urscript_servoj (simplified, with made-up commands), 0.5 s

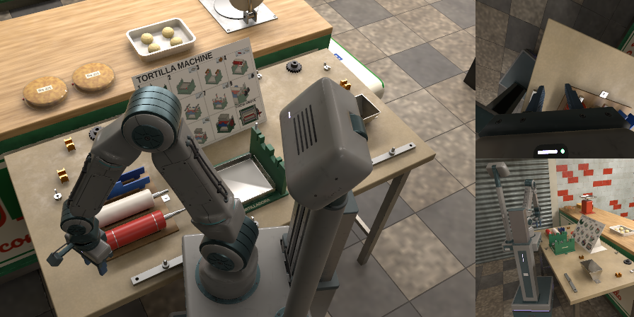R joints 27 18 17 136 -11 27 -48, 393 -66 925, 0 1 -100, 74 -67 0, 40. Torso joints 545. Base. Camera 159 596 2103, -11 -64 -76, -99 13 4
servoj([0.4631, 0.3215, 0.2926, 2.3765, -0.1899, 0.4645, -0.8444])
rq_move(161)
set_torso([0.545])
set_base([0.000, 0.000, 0.0000])

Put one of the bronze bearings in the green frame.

servoj([0.5073, 0.4100, 0.1648, 2.2192, -0.1314, 0.5243, -0.6832])
set_base([0.000, 0.000, -0.0001])
